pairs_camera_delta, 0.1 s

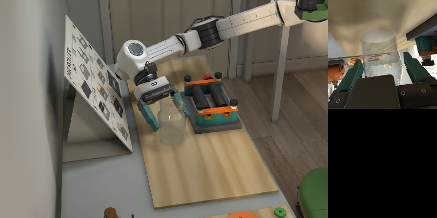R 18 30 1299, 50 83 -26, 81 -33 48, 93. Base. Camera 796, -3 -84 -54

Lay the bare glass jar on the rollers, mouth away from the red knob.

position x=+0 y=+0 z=+1 rotation rx=+0.0 ry=+0.0 rz=+0.1 grip=-23 | base forward=+0 left=+0 turn_left=+0.0
